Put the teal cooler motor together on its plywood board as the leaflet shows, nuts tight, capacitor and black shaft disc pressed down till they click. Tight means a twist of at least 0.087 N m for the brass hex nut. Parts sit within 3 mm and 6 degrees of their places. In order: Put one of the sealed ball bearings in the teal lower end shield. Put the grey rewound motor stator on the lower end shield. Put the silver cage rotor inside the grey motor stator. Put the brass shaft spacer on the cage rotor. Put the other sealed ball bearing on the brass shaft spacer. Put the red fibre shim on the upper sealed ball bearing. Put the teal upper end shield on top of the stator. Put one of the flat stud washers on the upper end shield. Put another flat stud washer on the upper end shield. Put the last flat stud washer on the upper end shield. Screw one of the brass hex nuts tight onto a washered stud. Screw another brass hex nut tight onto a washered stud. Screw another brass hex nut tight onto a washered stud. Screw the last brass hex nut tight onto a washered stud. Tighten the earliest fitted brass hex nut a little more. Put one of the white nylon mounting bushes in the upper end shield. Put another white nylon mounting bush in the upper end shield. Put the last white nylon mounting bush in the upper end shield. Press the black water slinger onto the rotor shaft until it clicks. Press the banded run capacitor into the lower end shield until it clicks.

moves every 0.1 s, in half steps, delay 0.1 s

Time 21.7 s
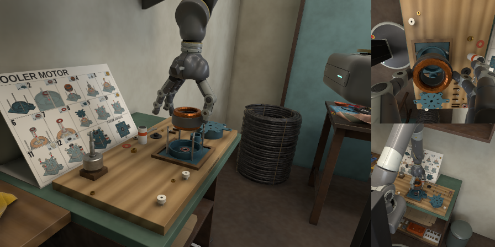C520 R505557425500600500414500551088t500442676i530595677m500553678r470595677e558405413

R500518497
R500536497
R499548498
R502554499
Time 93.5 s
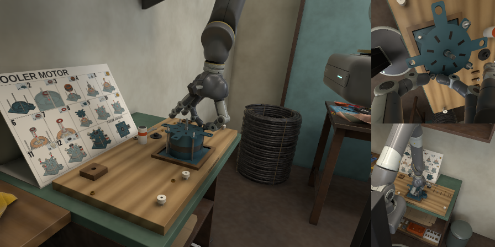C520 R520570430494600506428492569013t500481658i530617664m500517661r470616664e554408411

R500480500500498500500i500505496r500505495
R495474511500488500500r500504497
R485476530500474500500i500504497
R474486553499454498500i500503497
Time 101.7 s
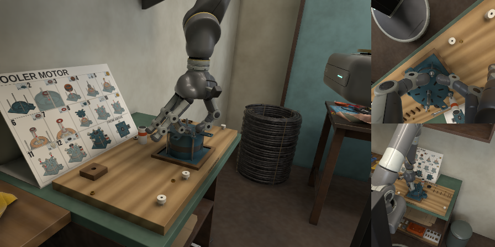C520 R510566410500600500410500457012t500481658i530622659m500516660r470619662e555409417

R472500444500434500500r500505496
R468512434500416500500i500504496e471526504
R469520436500410500500i500505496r500505496
R473530441500410500500
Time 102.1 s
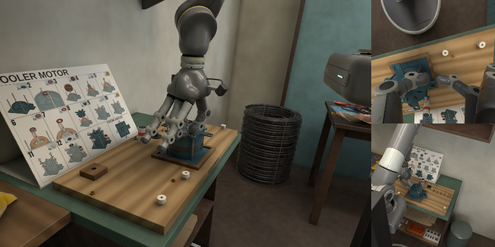C520 R505566399500600500438500422012t500481658i530621661m500516660r470621660e552411416

R475538444500410500500r500502498
R476548453500414500500i500501499
R482556464498422501500
R488552477500440503500
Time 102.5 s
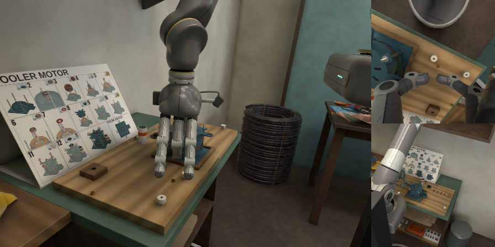C520 R499574387501600500502500400012t500481658i530625656m500516660r470624657e542421416

R496538488500462503500
R500520497500482500500
hold
R500500500
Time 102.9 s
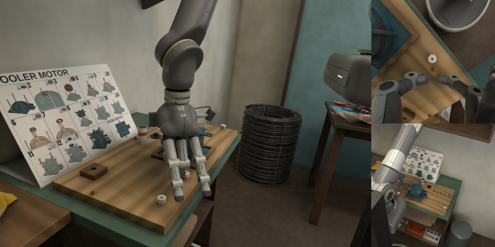C520 R498583383501600500534499406012t500481658i530625657m500516660r470624657e536428416

hold
hold
R500512500501498502500
R500526500
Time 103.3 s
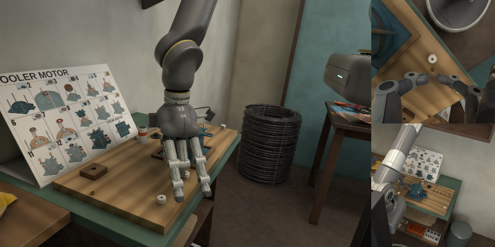C520 R498583383500600500534500406012t500481658i530625657m500516660r470625657e536428416

R500532500
R500530500
R500522500
R500514500
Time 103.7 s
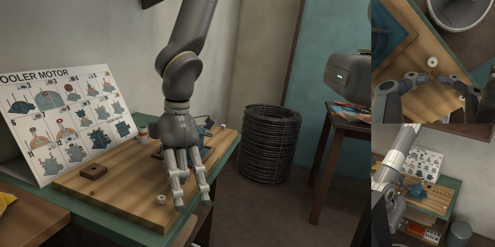C520 R497589383500600500535500406012t500481658i530625657m500516660r470625657e532432414

hold
hold
hold
R503500500t500505500m500495500
hold
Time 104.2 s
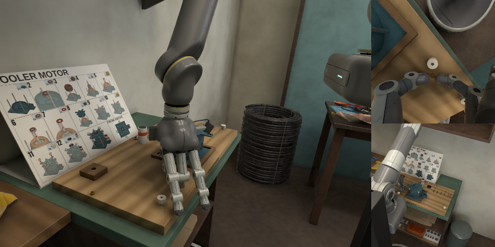C520 R497591383500600500535500406012t500481658i530625657m500516660r470625657e531434413

R501498502t500505500m500495500
Rt500504500m500495500
Rt500501500m500499500
Rt500501499i500498502m500497498r500498501
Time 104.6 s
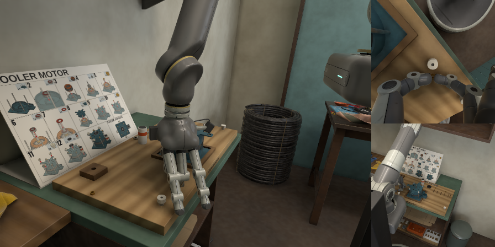C520 R498591384500600500535500406003t500485658i530625657m500511660r470625657e531433413

Rt500501498i500494505m500496497r500493506
Rt500502498i500493506m500495497r500493506
R500496500i500493506r500492506
R499488498i500492506m500496498r500492506
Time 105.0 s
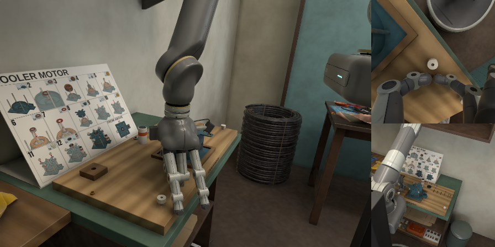C520 R498591384500600500535500406003t500485658i530620661m500511660r470619661e531433413

R498470501500498500500r500492506
R499450506i500496503r500492505
R496430522500496500500i500496503e548458532
R493414542500494500500e565452547
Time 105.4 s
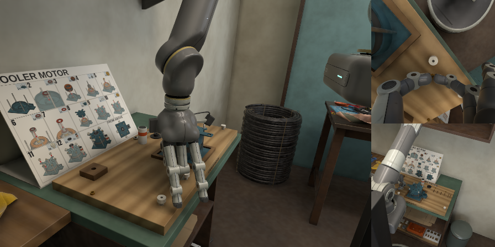C520 R497584384500600500536501407003t500485658i530613667m500511660r470610668e535429415

R490414566500494500500i500498501r500498501e572454552
R487426585499492498500e569466552
R484444595499492498500i500499500e559482551
R483460600499494498500i500497501
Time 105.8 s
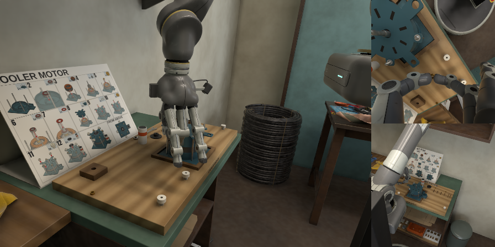C520 R495566397499600500541501409003t500485658i530610669m500511660r470606670e550419425

R485474592500496500500i500496502
R487488575500496500500
R492500547
R495510523
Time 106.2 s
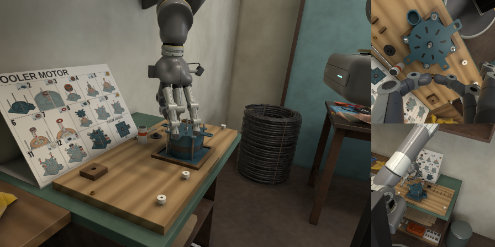C520 R492560417499600500545500411003t500485658i530606670m500511660r470606671e558419434

R499510508
hold
R500502500
hold
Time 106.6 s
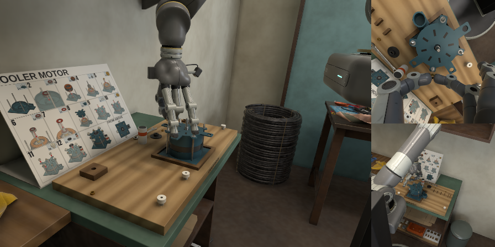C520 R492561420500600500545500411003t500485658i530606670m500511660r470606671e558420435

R500500500
R500504500
R502514499
R502520499
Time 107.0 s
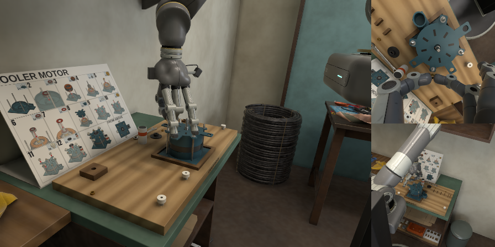C520 R492562420500600500545500411003t500485658i530606670m500511660r470606671e558421435

R500520500
R500518500
R500514500
R500512500
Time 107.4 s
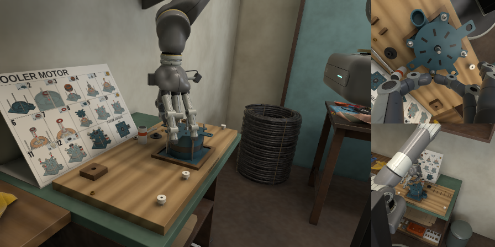C520 R492566420500600500545500411003t500485658i530606670m500511660r470606671e555423436

R500510500
R500506500
R500502500
hold
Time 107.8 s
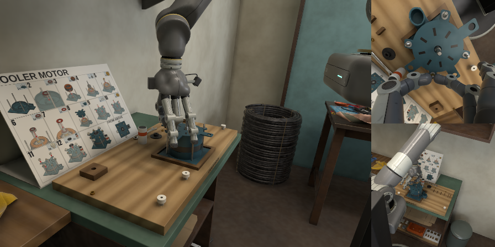C520 R492568420500600500545500411003t500485658i530606670m500511660r470606671e554424436

hold
R500500500503506493500t500504498i500498501m500493497r500498501
R497500500505514487500t500505497i500494503m500492496r500495503
R497500500507528483500i500493504r500493504
R496500501510542483500i500493504r500493504
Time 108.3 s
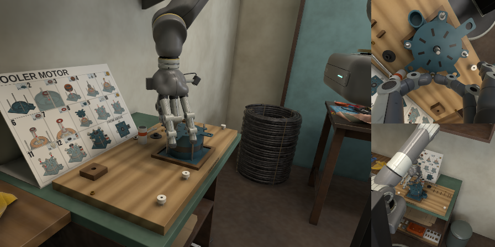C520 R492568420505600502540500408003t500485658i530604671m500511660r470604671e552425434

R496500501513562488500i500494503r500494503
R496500501517582490500e470506468
R496500501519594496500
R498500501520600503500
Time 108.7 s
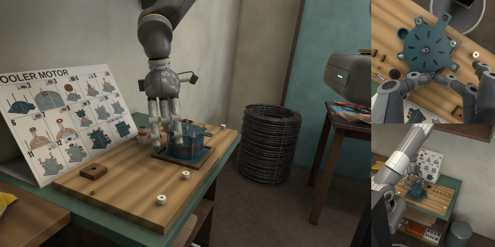C520 R492568419517598506495507400003t500485658i530596675m500511660r470596676e545427428

R498500501519600506500
R500500503519600506500
R500500503520602508500
R500500503520604508500e491490474
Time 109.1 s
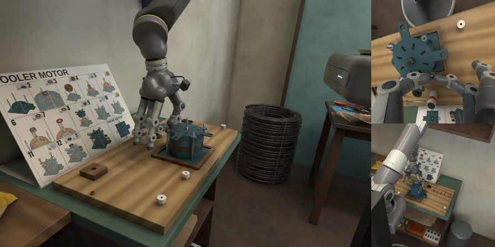C520 R491568420519598506428518434003t500485658i530596676m500511660r470596676e541425421

R500500503520604508500
R501500502520606508500
R501500502520606508500
R501500502519604506500
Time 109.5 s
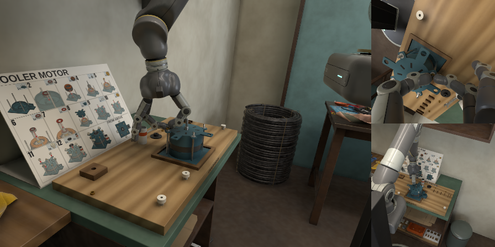C520 R491568420518598507402518510003t500485658i530596676m500511660r470596676e539423414

R501500502519604506500
R501500502520604508500
R500500500520602508500
R500500500520604508500e491498467
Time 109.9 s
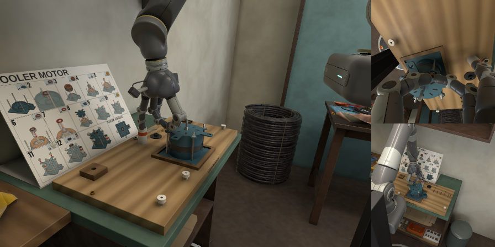C520 R491568420518598506440506580003t500485658i530596676m500511660r470596676e536421405

R500500500520604508500
R500500500519604506500
R500500500519604506500
R500500500520602508500
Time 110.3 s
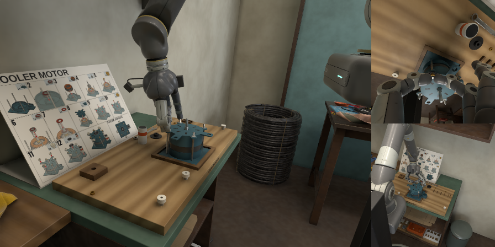C520 R491568420518598506515491598003t500485657i530596676m500511661r470596676e534421397

R500500500513568505500
R500500500506526501500
hold
hold
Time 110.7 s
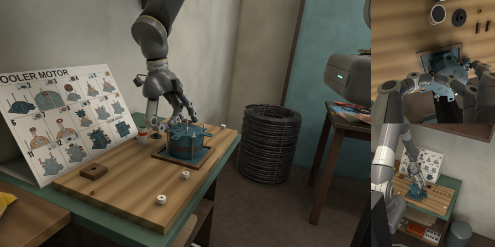C520 R491568420518598506562484577003t500485657i530596676m500511661r470596676e533421391

Rt500503499m500494497r500499500
R500500500498494501500t500501500m500499500r500499500
R500500500494474499500t500499500m500501500r500501500
R500502500490452497500t500497500m500503500r500501500
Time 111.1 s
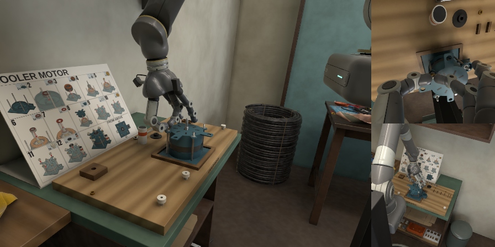C520 R491568420518598506558484580003t500485658i530596676m500512661r470595676e533421391

R500502500487422495500
R500500500483398493500t500499500
R500500500480390492500i500508496m500502500r500508496
R498500501477388492500i500516491m500501499r500517490e514502554
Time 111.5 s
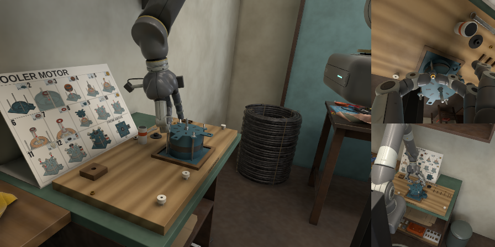C520 R491569420518598507498493600008t500483657i530596676m500514661r470596676e534421397

R500500500477388492500i500517490m500500499r500519489
R501500502480388492500i500516490r500516489
R500500500480390492500i500512491r500512490
R499500498480392492500i500510492r500508493
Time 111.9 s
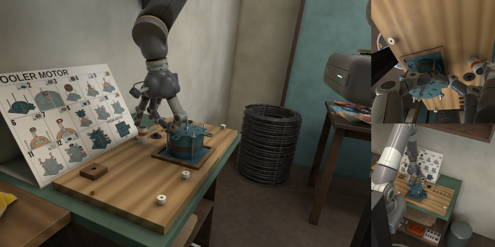C520 R491569420518598507423510563008t500484657i530616664m500515660r470617664e537421407

R500500500480394492500i500507494r500506495
R502500499480394492500e514510544
R502500499480396492500
R500500500480398492500
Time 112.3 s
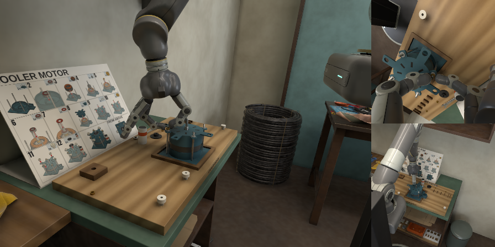C520 R491569420518598507403519484008t500484657i530624657m500515660r470624657e540423416

R500500500481398494500r500501500
R502502499481398494500e513512535
R502500499481400494500
R500500500481402494500e513516535
